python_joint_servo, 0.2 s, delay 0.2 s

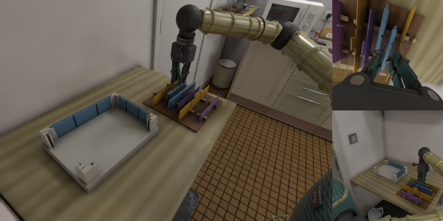R joints 103 52 89 107 -80 -96 -31, 708 -238 103, 0 0 -100, 100 -6 0, 20. Torso joints 512. Camera 427 373 471, 36 -69 -63, -84 -53 10
arm.servo_j([1.793, 0.912, 1.553, 1.874, -1.395, -1.678, -0.537])
arm.gripper.move(0.020)
torso.move(0.512)

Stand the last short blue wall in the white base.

arm.servo_j([1.762, 0.918, 1.522, 1.889, -1.430, -1.631, -0.534])
